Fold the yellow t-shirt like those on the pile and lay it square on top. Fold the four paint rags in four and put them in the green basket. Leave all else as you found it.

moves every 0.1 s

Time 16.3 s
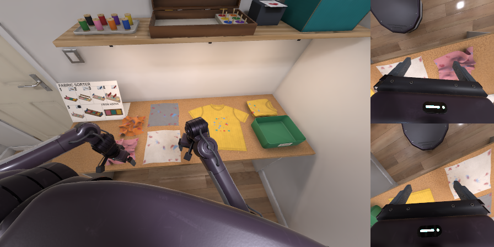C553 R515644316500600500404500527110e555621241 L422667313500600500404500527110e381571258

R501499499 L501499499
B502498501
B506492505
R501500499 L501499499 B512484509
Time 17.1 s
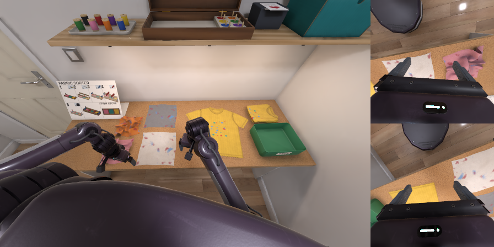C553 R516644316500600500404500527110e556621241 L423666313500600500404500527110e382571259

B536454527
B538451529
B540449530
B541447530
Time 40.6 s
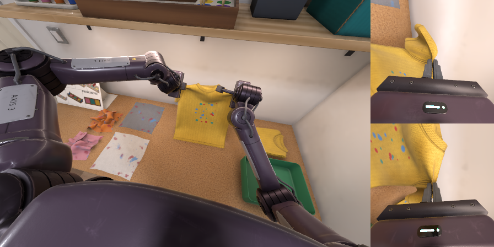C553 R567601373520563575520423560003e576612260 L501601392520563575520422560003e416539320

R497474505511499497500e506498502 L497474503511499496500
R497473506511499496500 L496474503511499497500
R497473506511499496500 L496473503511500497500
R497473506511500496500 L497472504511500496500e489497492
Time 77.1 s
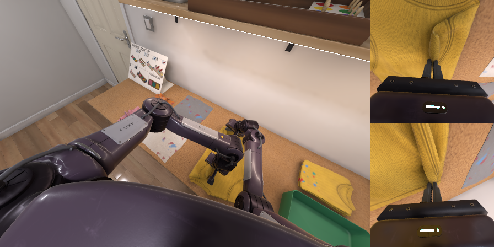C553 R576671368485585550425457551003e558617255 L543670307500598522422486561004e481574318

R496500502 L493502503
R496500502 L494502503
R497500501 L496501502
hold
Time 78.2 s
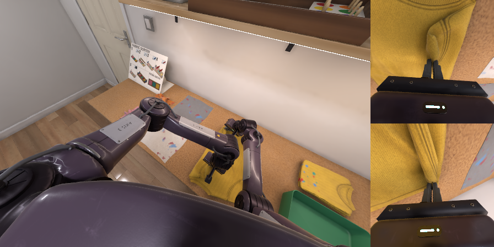C553 R575672369485585550425457551003e558616255 L541671309500598522422486561004e479575319

R499499499500500500510 L499499499500500500510
R500499499500500500509 L500499499
R500499499500500500524 L500499499501500500517
R501498498 L500499498
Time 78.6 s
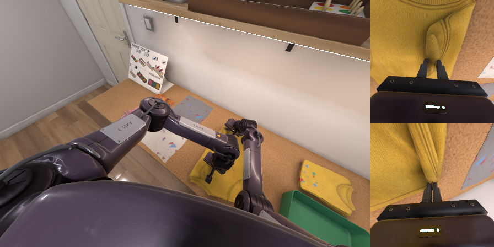C553 R575671369485585550425457551003e558616255 L541671309500597522422486561028e479575319

R502496497501500500527 L501498497500500500505
R503494496 L503496496
R503492495500500500515 L504493495
R504491493 L504490494
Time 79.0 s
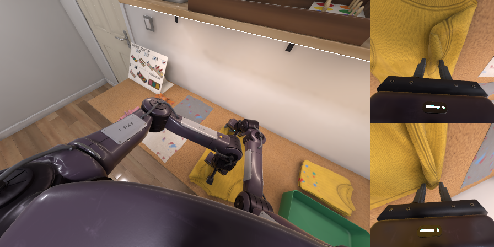C553 R577669368485585550425457551033e557617254 L543670307500598522422486561033e480574318

R505490492 L504488494500500499503
R506488491499500499500 L503486495499500499500
R507487490498501497500 L500485498498500498500
R508486488496501495500 L498483501497500496500e488490509
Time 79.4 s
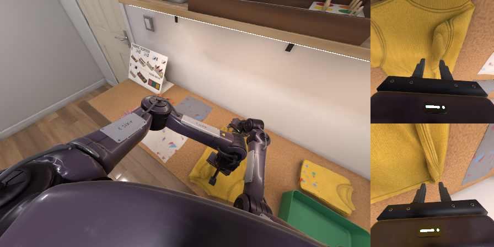C553 R579665364487586549425459552033e556618252 L544664306502598521422488561036e480573320

R508485486495501494503 L495482503497500495500
R509484486495501494500 L494482503497500495500
R509485487495501494500 L494483504497501496500e484486509
R507488489496501495500 L495485504497501497500e488482508
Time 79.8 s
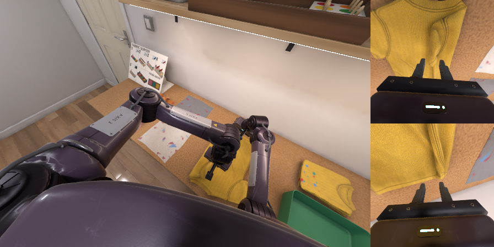C553 R584658358496590542422470556036e560619249 L543656307509598516422497562036e473567324

R506491491498501497500 L496488503498500498500e490487506
R504494493499501498500 L496493502499500499500e492493504
R502496496499500499500 L498496501499500499500
hold
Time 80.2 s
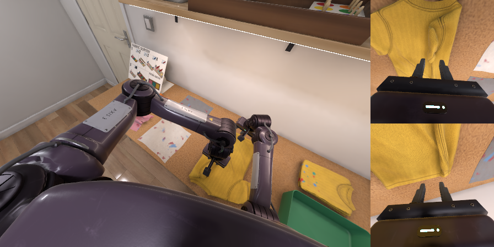C553 R586655355499592540422474557036e561619248 L541653309511598513422500563036e469563326

L499499500
R499499499 L499499499
hold
R499499499 L499499499
R498499501 L498500500
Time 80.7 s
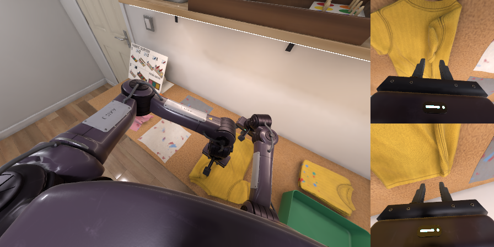C553 R586655355499592540422474557036e561619248 L541652309511599513422500562036e469563326

R495500504500500499495 L496501501500500500496
R491500507 L493503501
R488500510499501499488 L491504502500500500488
R485502513499501498500 L489506503
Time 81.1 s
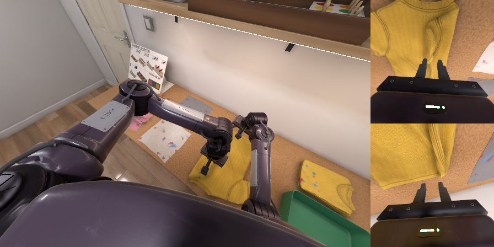C553 R583656359500592539422476558024e563619250 L539654310511599513422500562024e467564327

R483503516500500497490 L488508504500500500491
R481505517500500497500 L487509504
R481505517499501498494 L487510504500500500493
R483506515499501498500 L488511503
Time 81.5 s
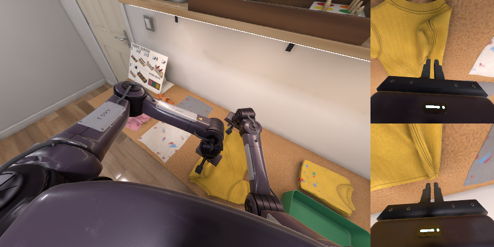C553 R575658367504592538422479559007e566616255 L534658312511599513422500562007e461565327

R486507513500500497493 L490511501501500500493
R488508511500500497500 L492511500
R490509510 L494511499
R490512510500500499500 L495514498
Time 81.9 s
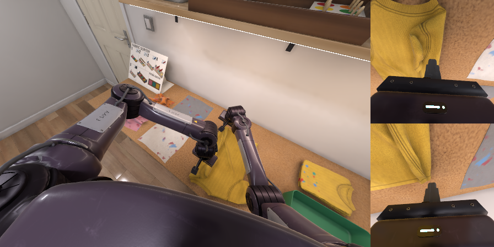C553 R570662372508592537421483559000e568613261 L530663312511598514422500562000e459568327

R491514508 L495515497
R494513506 L496513498e498505499
R497511502500500501500 L498510497e501503499
R501507498501499504500 L502507494e504503499
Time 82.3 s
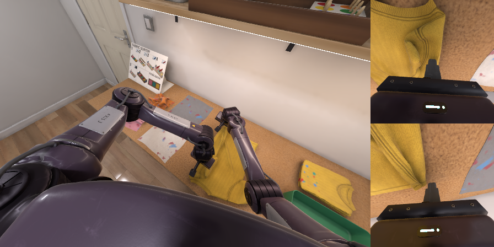C553 R567668375508593537421483559000e567611264 L529669311511598514422500562000e458570326

R506504494502499506500 L506505492
R510502491502499506500 L509503491
R511501490502499504500 L510501490
R510501490 L511501489
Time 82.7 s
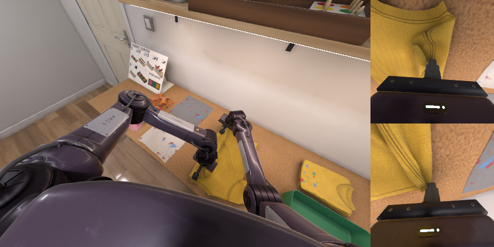C553 R571670373500592540422475557000e566614260 L532671308511598514422500562000e462572325

R510502491 L511501490
R510501491 L511500491
R510501491 L512499490
R510500491 L512500489
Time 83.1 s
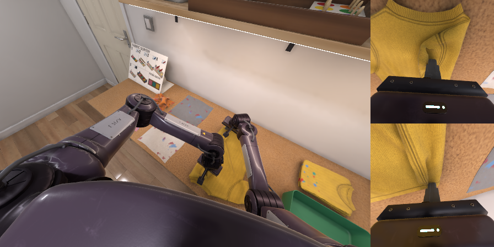C553 R576671369500592540422475557000e566615257 L538672304511598514422500562000e468574323

R511500490 L512500489
R511500490 L511499490e513500496
R510500491 L512499490e514500496
R510500491 L513499489e514502495
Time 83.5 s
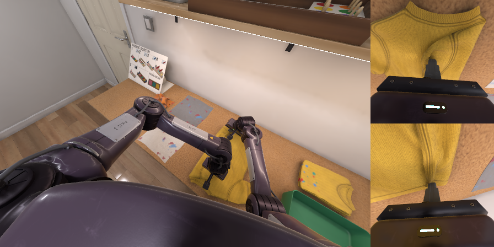C553 R580671365500592540422475557000e567617254 L543672300511598514422500562000e474575321

R510500491 L512500488e513503494
R510498491 L511499489
R510499490500500501500 L510499491
R510499489499500501500 L508499493
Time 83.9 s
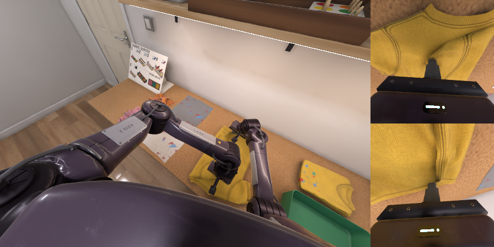C553 R585672361499592540422474557000e567618251 L549672295510598514422499562000e480577318

R510496490 L506497495
R510493489499500501500 L505493497
R510489487498499501500 L504490499
R508487488498499501500 L503488500
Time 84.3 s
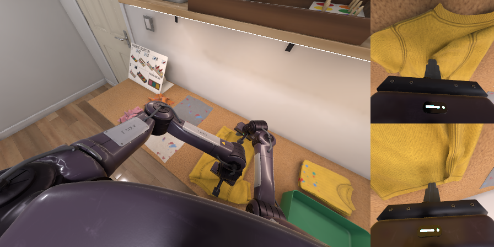C553 R590669356497592538422474557000e565619249 L551669294511598514422500562000e482576317

R507486489 L503488500
R505487491499500501500 L502489500
R503490493 L501491500
R502493495499500500500 L501494501
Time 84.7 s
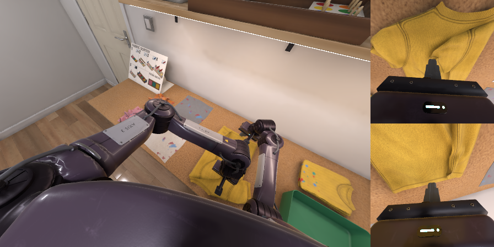C553 R593664352496593537422474557000e563619249 L553665294511598514422500562000e483575317

R501496496 L500496501
R500497498
hold
hold
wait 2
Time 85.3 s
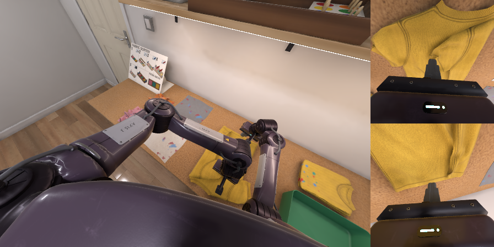C553 R594663351496593536422474558000e563619249 L553664295511598514422500562000e483574317

R498498499 L496498501
R498496498500499500510 L492497505500499499510
R497494497499497499506 L486494510500498499506
R496492496499495498508 L479491515501498499508e479491512
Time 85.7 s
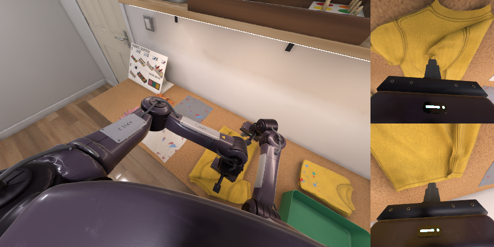C553 R593662351496593535421475556000e562619249 L550663297511598514421500561000e479573320

R494490494499494497500 L473489521501497498500e471489514
R492489491499493497510 L469488527501495498510e463489515
R490488489498492496500 L466488531501495498500e458489513
R489488487498491496503 L465488533501495498511e456488510
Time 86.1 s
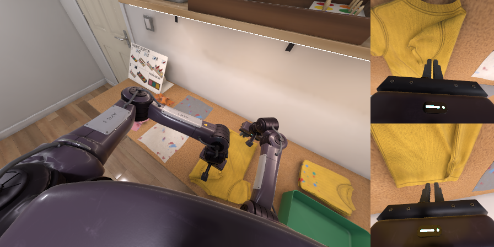C553 R590657347497594533414480548010e560619248 L537658309513598517417501556010e464568326

R488490486498490496500 L466489534502494498500
R487492485498491497504 L467491534502494498504
R487493484498491497500 L470493534502494498500
R486495483498490496504 L473494534502494498504
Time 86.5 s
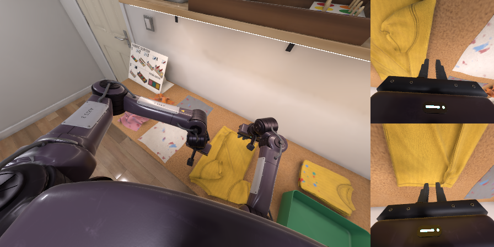C553 R585654341497595530407486535017e556620244 L523654325514597520413503549017e445564328

R485497483498490496500 L476496532501494498500
R485498482498491497503 L477498532501493499500e478492497
R482499482500490497500 L481499534502489500500
R478501482501489497503 L486501537502485501505
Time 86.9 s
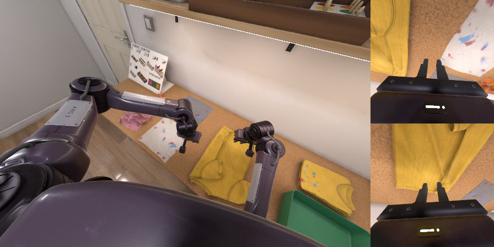C553 R578653334499596528402493521024e552621238 L514653340513596524407504537021e435561327

R475504482501489498500 L491503541501484501500
R472505483501490498504 L496504544501484501500
R469506483501490498500 L499505548502484501500e521501504
R467507483501489498500 L503506549502484501504e528502504
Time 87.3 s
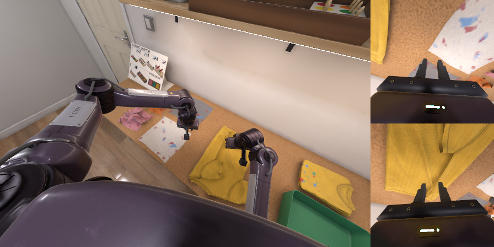C553 R565655326498596529400496505031e551622228 L511655360505596528401502513026e440562327

R467508483501490498500 L506507547502485501500e533505503
R469509484501491498504 L507508542502487501500e535507501
R474508487501493499500 L507507535502489501500e534507499
R479506490501495500500 L507505527501492500500e531506498
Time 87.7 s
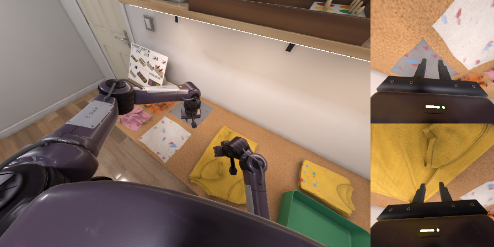C553 R552659320497595530400500491035e559623219 L514659380498595530400500492030e454564328

R485504492501496500500 L505504517501495500500
R491502495 L502502509501497500500
R496501497500499500500 L501500504
hold
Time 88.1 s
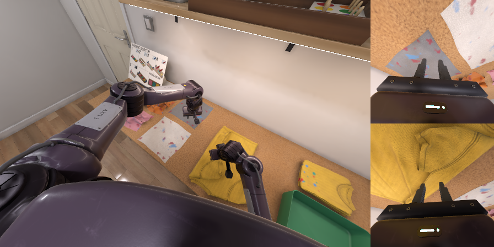C553 R547660318496595531401500487035e562622216 L516660385496595530401500487030e460566327

hold
hold
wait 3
R500500500
hold
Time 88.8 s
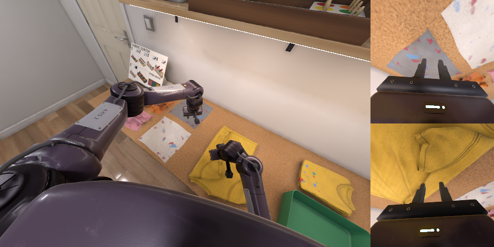C553 R547660318496595530401500487035e562623217 L516660385496595531401500487030e460566327

hold
hold
B500500497
B500502489
R500499499 B500505478
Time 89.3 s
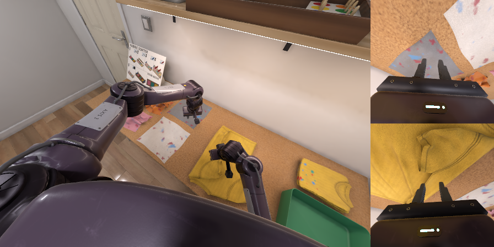C553 R547660318496595530401500487035e562623217 L516660385496595531401500487030e459566327

B500507467
B501509457
B501511448
B501513440
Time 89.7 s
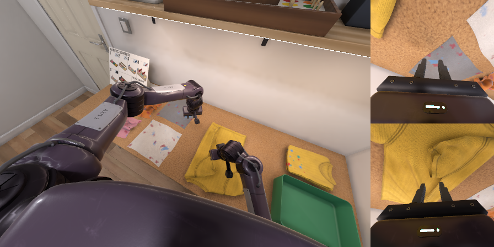C553 R547660318496595530401500487035e563623218 L516660385496595531401500487030e458566326

B501515434
B501516429
B501516425
B501516424
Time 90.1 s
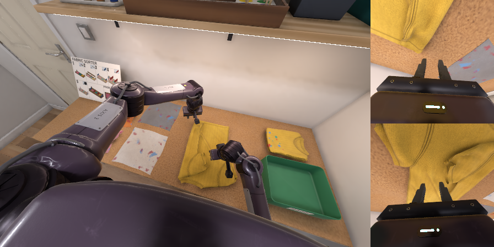C553 R547660318496595530401500487035e563623218 L516660385496595531401500487030e458566326

B501516424
B501516426
B501515430
B501514435
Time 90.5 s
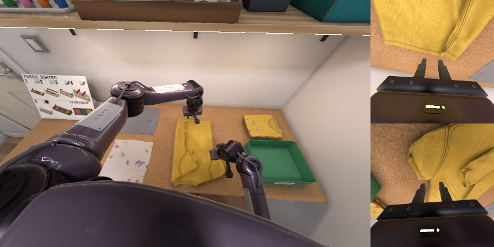C553 R547660318496595530401500487035e562623217 L516660385496595531401500487030e460566327

B501512442
B501510450
B501509460
B500507470
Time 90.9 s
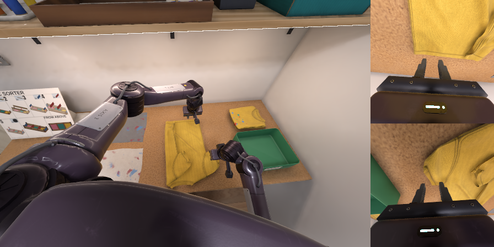C553 R547660318496595530401500487035e562623217 L516660385496595531401500487030e459566327

B500504481
B500501492
hold
hold
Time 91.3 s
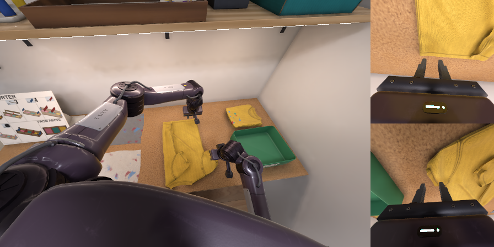C553 R547660318496595530401500487035e562623217 L516660385496595531401500487030e460566327

hold
hold
R499500498 L501501499
R499502497 L503504500
R500504496 L505508502
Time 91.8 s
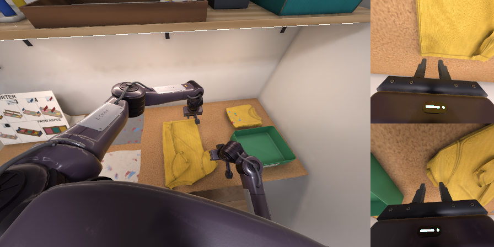C553 R547661318496595530401500487035e563622216 L516661386496595531401500487030e461566327

R500506495500501500500 L507512503500501500500
R499508495 L508514503
R500510496500501500500 L508514503
R499512496501501500500 L505513501500501500500
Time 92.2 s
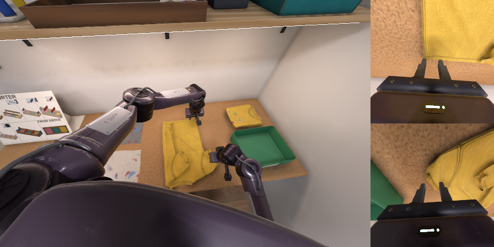C553 R547664316496595530401500488035e567622215 L520667388496595530401500488030e469570324

R499513497501501500500 L502511500
R500514498500501500500 L500508499
R499514498 L499507498
R498513498500500500497 L498506499
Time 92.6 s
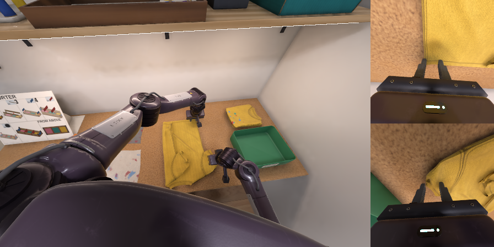C553 R547671315497595531401500489035e575621214 L520672388497595530401500489030e472573322

R498509499500500500509 L499505499
R499506499 L500504498
R499504499 L499503498
hold
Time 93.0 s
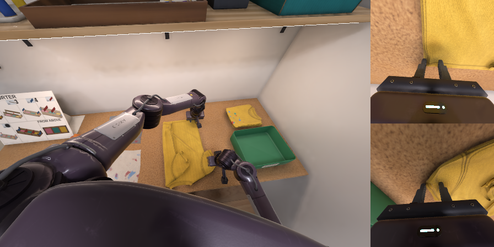C553 R546674315497595531401500489034e578620215 L520674388497595530401500489030e474574321

R499501499 L499502498
hold
hold
R500501499500500500494 L499502498500500500497
hold
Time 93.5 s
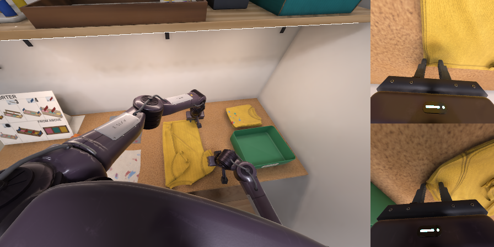C553 R546674316496595531401500490034e578620215 L520674389496595531401500489030e474574322

hold
hold
L499502498500500500497
hold
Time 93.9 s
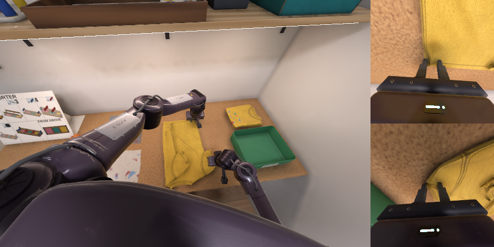C553 R546674316496595531401499490028e578620215 L521674389496595531401500489025e474574322

R500501500500500499495 L499502498500500500497
hold
R500501499500500500494 L498502498500500500494
R498501499 L497502498
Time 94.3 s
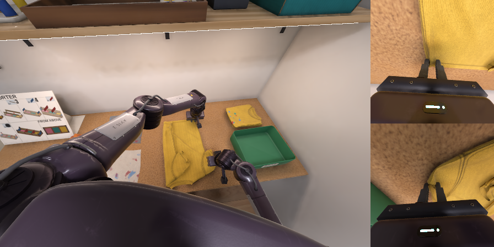C553 R546674316496595531401500489017e578620216 L520674389496595531401500489016e474574322

R497501499500500499494 L496501498500500499494
R497501499 L495501498
R497501499500500500496 L495502498499500500497
R496501499 L495501498
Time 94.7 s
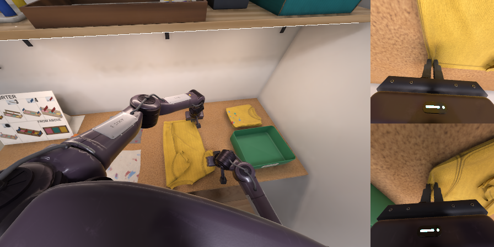C553 R545674316497595531401500489007e579620216 L519674388497595531401500489005e472574322

R497501499 L495501498500500500495
R496501498 L494501498
R495501498 L494501498
R495501499 L494501498
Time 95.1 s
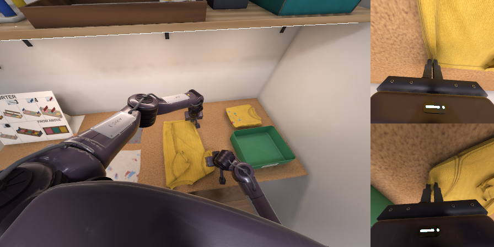C553 R544674315497595531401500490007e579620216 L518674388497595531401501489003e470574323

R495501499 L494501498500500501500
hold
R497501499 L495501498
hold
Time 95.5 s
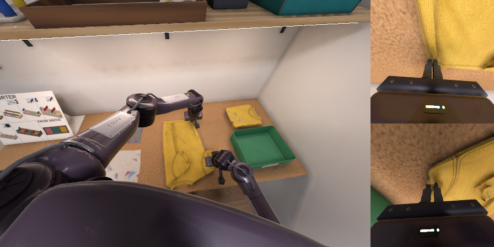C553 R543674315497595531401500490007e579620216 L517674388497595531401500489003e469574323

hold
hold
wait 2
R498499499 L497500499
R498497499 L497499499
